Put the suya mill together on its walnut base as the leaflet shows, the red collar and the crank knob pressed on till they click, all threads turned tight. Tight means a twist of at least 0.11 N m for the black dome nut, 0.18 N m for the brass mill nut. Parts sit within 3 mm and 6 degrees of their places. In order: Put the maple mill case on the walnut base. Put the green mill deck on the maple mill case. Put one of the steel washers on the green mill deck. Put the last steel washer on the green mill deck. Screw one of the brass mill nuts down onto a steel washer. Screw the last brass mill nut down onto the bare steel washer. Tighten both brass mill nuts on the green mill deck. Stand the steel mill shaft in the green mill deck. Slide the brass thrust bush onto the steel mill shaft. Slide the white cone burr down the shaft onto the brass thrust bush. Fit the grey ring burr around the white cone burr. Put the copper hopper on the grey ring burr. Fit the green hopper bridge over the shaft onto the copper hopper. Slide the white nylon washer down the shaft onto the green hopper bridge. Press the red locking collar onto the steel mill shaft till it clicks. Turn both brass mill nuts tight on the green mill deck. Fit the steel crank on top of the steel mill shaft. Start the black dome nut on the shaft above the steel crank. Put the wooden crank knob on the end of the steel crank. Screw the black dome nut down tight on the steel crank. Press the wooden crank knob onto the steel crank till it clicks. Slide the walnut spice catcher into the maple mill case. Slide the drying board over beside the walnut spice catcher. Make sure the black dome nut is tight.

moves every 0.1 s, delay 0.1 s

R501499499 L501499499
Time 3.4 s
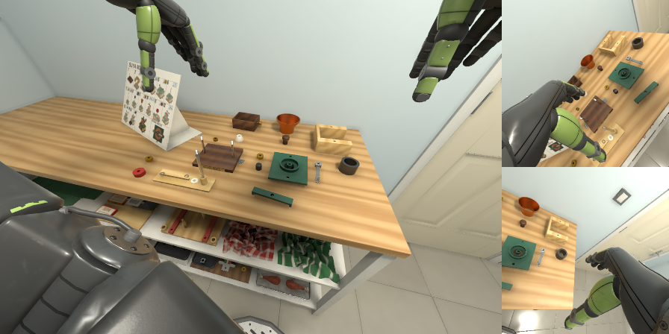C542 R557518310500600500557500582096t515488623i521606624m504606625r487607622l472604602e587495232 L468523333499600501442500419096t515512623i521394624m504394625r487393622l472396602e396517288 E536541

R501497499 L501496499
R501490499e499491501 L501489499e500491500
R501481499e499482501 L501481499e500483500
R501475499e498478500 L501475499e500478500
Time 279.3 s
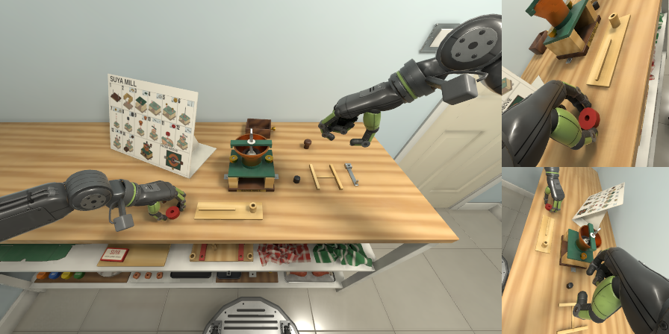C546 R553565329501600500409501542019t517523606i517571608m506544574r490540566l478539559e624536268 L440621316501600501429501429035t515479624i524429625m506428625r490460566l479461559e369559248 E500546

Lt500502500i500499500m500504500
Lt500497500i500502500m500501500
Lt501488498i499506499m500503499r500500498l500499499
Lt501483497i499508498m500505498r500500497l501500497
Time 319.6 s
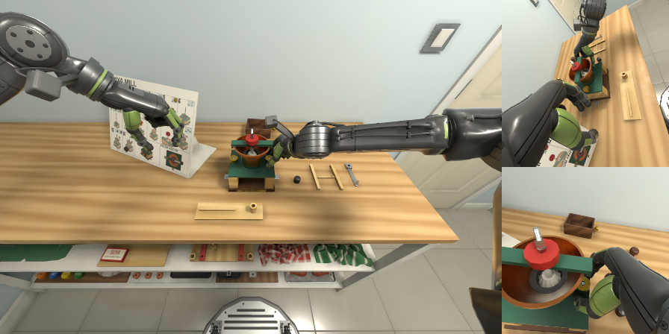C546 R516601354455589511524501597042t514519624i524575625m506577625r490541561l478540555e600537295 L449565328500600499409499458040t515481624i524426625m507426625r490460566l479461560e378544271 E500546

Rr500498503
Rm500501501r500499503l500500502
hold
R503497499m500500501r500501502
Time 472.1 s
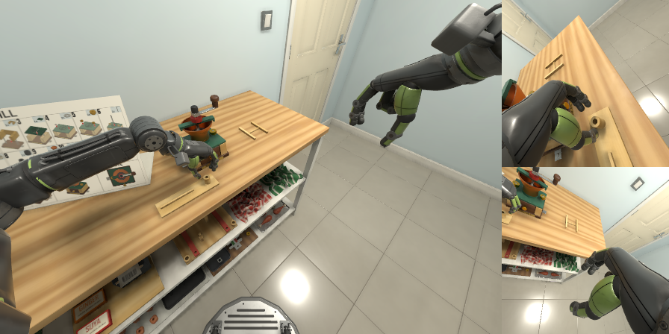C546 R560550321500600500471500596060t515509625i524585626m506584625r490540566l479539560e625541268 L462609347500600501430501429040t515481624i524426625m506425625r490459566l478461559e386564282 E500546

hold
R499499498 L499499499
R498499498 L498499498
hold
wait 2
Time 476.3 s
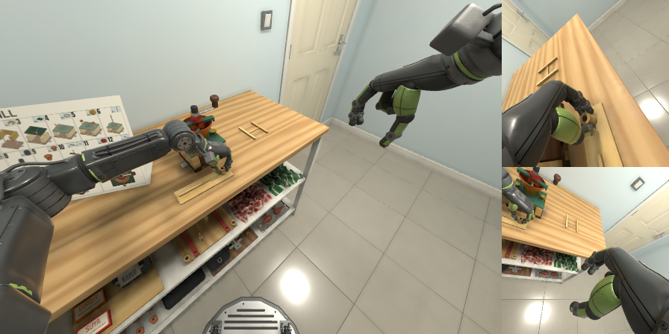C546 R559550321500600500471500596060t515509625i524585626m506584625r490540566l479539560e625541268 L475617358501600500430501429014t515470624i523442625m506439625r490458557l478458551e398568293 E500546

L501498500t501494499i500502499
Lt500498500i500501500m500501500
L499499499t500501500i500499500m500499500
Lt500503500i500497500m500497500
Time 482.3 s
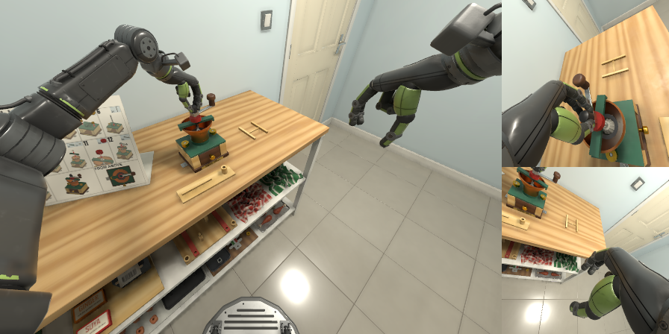C546 R559550321500600500471500596060t515509625i524585626m506584625r490540566l479539560e625541268 L452572385500600501459501409011t517464623i524440624m504436625r491460560l479461555e407546299 E500546

Lt499486495i498506498m501510496l500499498
Lt499488496i498505498m501509496r499499498l500499498
Lt499489497i498504499m501508497
Lm500510497r499499499l500499499
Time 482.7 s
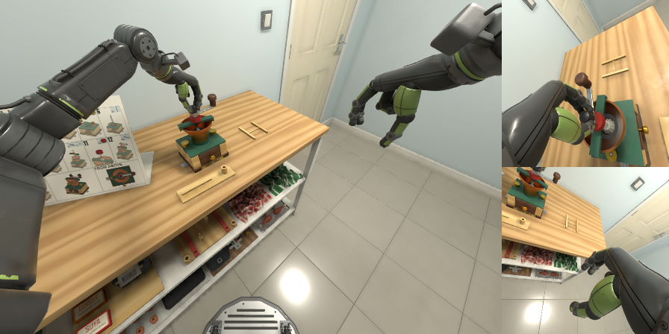C546 R559550321500600500471500596060t515509625i524585626m506584625r490540566l479539560e625541268 L452572385500600501459501409014t516466623i524439624m506436625r490459557l479459552e406546299 E500546

Lt500486495i498505498m500510496
L500499498500503500500t500487495r500498499
L499499497500509500500t500488496
L498499497500513500500t500486495
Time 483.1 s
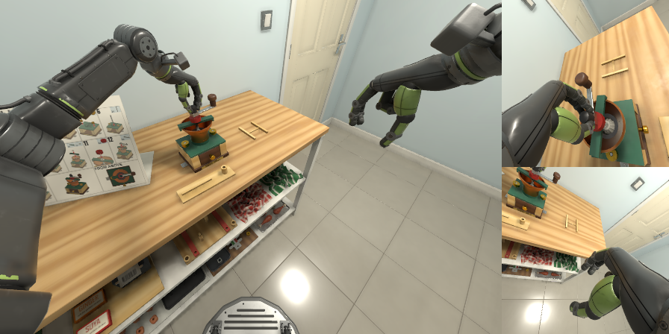C546 R559550321500600500471500596060t515509625i524585626m506584625r490540566l479539560e625541268 L452572385500600501457501410014t515466623i524439624m506436625r490458556l478458551e407546299 E500546

L497499500500512500500t501482493i499507498m500512495
L496499500500508499500t501481493m500513495
L494499497t501480493i498508498m500514495
L493499495m500514494
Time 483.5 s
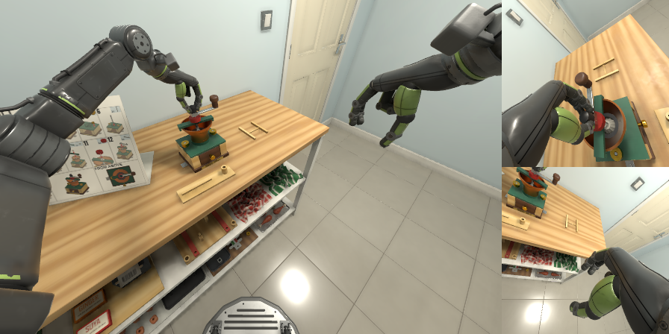C546 R559550321500600500471500596060t515509625i524585626m506584625r490540566l479539560e625541268 L451572385501600501443501418013t515466623i524440624m506436625r490457556l478458551e408547300 E500546

L494499494t501482493
L495499494t501483494i498507498m500512495
L498500493
L501500494
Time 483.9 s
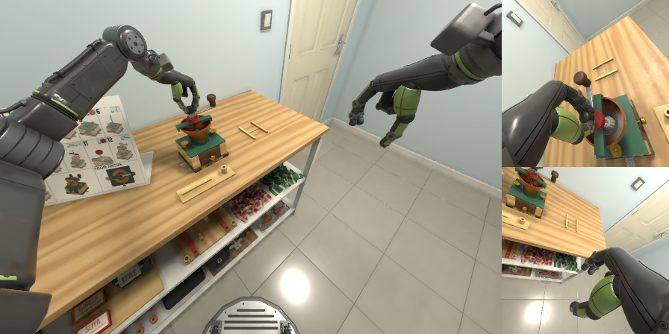C546 R559550321500600500471500596060t515509625i524585626m506584625r490540566l479539560e625541268 L449571383501600501443502418013t515466623i524440625m506435625r490457556l478458551e405548299 E500546

L502500497
L502500500t501485495
L503500502i499506498m500511496
Lt500486495i499505498
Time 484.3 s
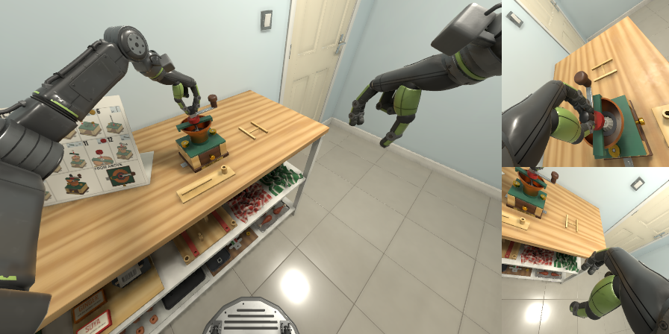C546 R559550321500600500471500596060t515509625i524585626m506584625r490540566l479539560e625541268 L450571383501600501443502418013t515466624i524440625m506435625r490457556l478458551e405548299 E500546

L501499500t500488496i499503498
Lt500492498i499502500m501509497
Lt500490497i499503499
Lt500488496i498504499m500510496
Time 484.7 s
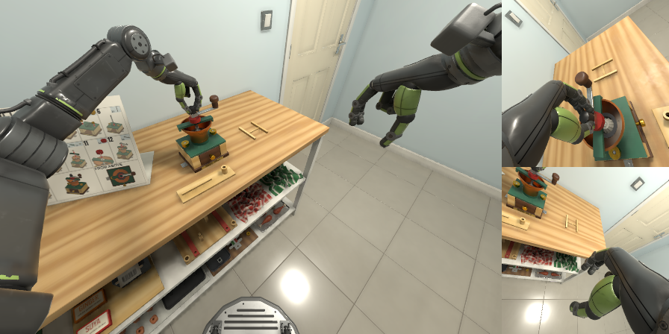C546 R559550321500600500471500596060t515509625i524585626m506584625r490540566l479539560e625541268 L451571384501600501443501418014t515467624i524440624m506436625r490457556l478458551e407548300 E500546

Lt500488496
Lt500489497i499503499m500509497
hold
hold
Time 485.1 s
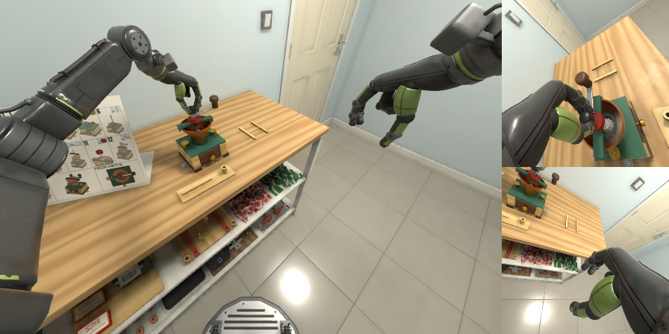C546 R559550321500600500471500596060t515509625i524585626m506584625r490540566l479539560e625541268 L451571384501600501443501418014t515467624i523440625m506436625r490457556l478458551e407548300 E500546

L501499500500496501500
L502499501500493500500
L500499502500495500500t501491497i499502499
L496500502
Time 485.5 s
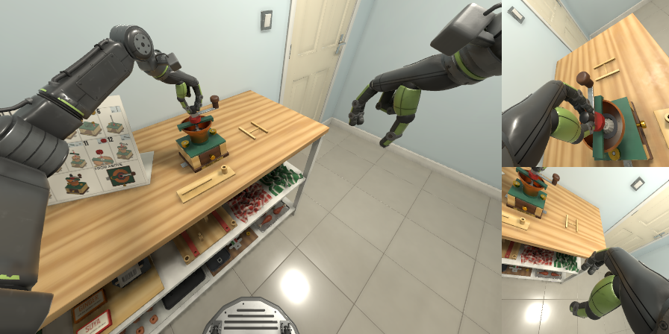C546 R559550321500600500471500596060t515509625i524585626m506584625r490540566l479539560e625541268 L452571384501600501447501415014t514467624i524440625m506436625r490457556l478458551e407547300 E500546

L494500499
L494499496t501489496i499503499
L494499495t501486496i498505499m500510496e494499495
L494499495t501485495e495498497
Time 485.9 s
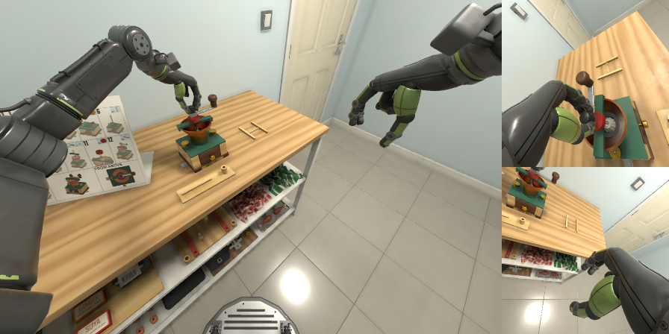C546 R559550321500600500471500596060t515509625i524585626m506584625r490540566l479539560e625541268 L450571384500600501449501414015t515467624i524439624m506436625r490457556l478458551e406547299 E500546

L497499494t501483494i498507498m500512495e496500497
L500500494t501482494i498509497m499513495e498500499
L501500496t501481493i498510497m499514494
L502500499t502480493
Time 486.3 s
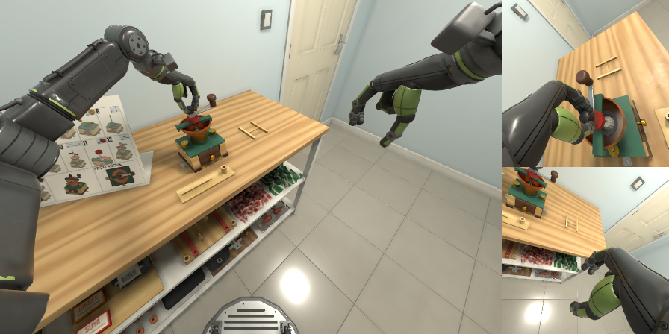C546 R559550321500600500471501596060t515509625i524585626m506584625r490540566l479539560e625541268 L449571383501600501449501414014t515466624i523439625m506436625r490457556l478458551e404547298 E500546

L503500501t502481493i499509497
L503499501i499508497
Lt501485495i499506498m500511496
Lt501489497i499503499m500509497
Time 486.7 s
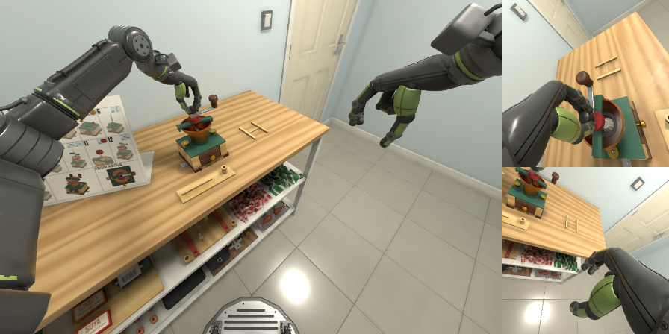C546 R559550321500600500471500596060t515509625i524585626m506584625r490540566l479539560e625541268 L451572384500600501449501414014t515467624i523440625m506436625r490457556l478458551e406547299 E500546

hold
Lt501489497
L500499499500499500500t501490497
L502499501500497500500i499503499m501508497
L503499502500495500500
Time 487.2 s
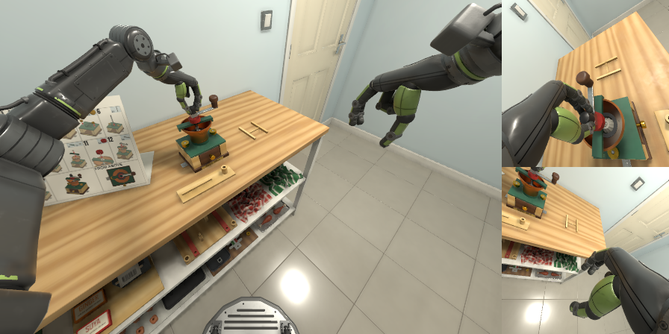C546 R559550321500600500471500596060t515509625i524585626m506584625r490540566l479539560e625541268 L451571384500600500449501414015t515468624i523439625m506436625r490457556l478458551e406546299 E500546

L500499503
L497500502t500488496i499504499
L495500499t500487496
L494499496i499505499m499509497
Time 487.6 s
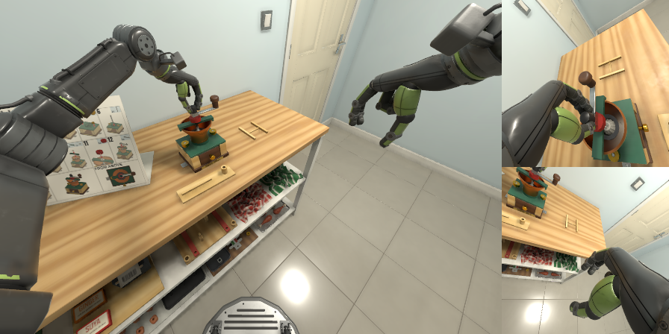C546 R559550321500600500471500596060t515509625i524585626m506584625r490540566l479539560e625541268 L451571385500600500453500412015t515468624i523439625m507436625r490457556l478458551e407546300 E500546

L493499494t501486495i499506498m499510496
L494500494
L498500494
L501500494t501484495i499507498m499512495
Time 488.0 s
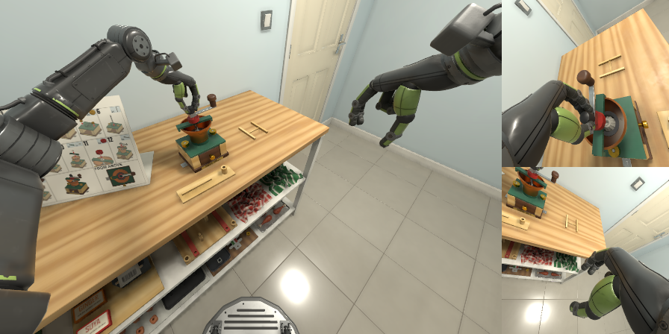C546 R559550321500600500471500596060t515509625i524585626m506584625r490540566l479539560e625541268 L449571384501600501453501412015t515467624i523439625m507436625r490457556l478458551e405547298 E500546

L502500496t501480493i499509497m499513494
L502499499t502479492m499514494
L503499501
L503499502
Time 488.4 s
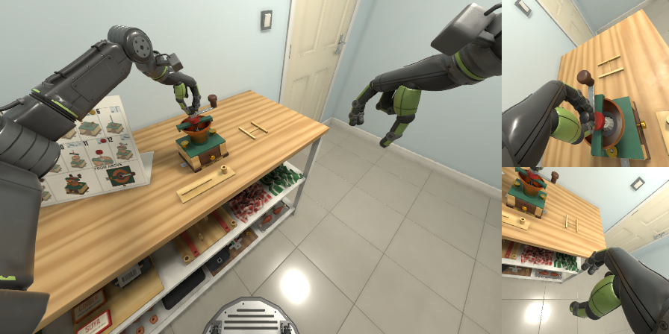C546 R559550321500600500471500596060t515509625i524585626m506584625r490540566l479539560e625541268 L450572383501600501453501412014t515467624i523439625m506436625r490457556l478458551e405547298 E500546

Lt501480492m500513494
hold
hold
hold
